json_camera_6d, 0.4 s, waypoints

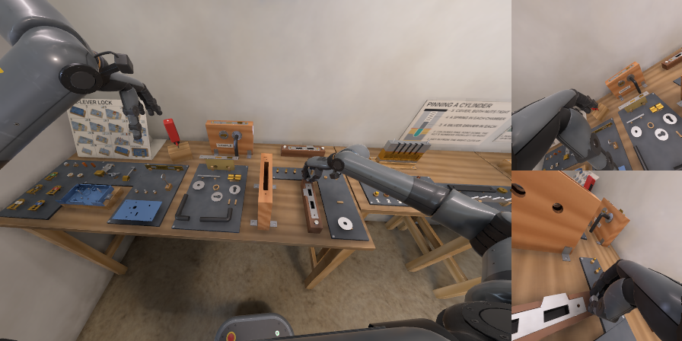R 235 34 752, -6 69 72, -66 -57 49, 6, tips 16 35 124, 25 60 125, 6 55 124, -13 42 59. L -284 -128 443, 0 70 71, 7 71 -70, 96, tips 17 13 122, 29 -106 123, 6 -107 125, -18 -107 121. Base. Camera 613, 0 -70 -71
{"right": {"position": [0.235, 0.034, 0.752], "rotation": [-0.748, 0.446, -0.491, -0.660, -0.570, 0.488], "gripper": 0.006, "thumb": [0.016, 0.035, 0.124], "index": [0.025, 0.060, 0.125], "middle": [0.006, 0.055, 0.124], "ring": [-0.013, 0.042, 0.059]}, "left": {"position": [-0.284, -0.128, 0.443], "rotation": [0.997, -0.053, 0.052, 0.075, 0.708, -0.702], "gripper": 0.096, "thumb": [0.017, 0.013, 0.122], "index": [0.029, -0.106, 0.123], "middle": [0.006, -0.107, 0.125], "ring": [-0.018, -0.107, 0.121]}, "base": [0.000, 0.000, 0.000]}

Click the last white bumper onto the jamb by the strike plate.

{"right": {"position": [0.235, 0.037, 0.755], "rotation": [-0.748, 0.447, -0.490, -0.660, -0.571, 0.488], "gripper": 0.000, "thumb": [0.018, 0.042, 0.122], "index": [0.025, 0.055, 0.124], "middle": [0.006, 0.054, 0.123], "ring": [-0.013, 0.042, 0.058]}, "left": {"position": [-0.284, -0.128, 0.442], "rotation": [0.997, -0.053, 0.052, 0.075, 0.708, -0.702], "gripper": 0.096, "thumb": [0.017, 0.013, 0.122], "index": [0.029, -0.106, 0.123], "middle": [0.006, -0.107, 0.125], "ring": [-0.018, -0.107, 0.121]}, "base": [0.000, 0.000, 0.000]}
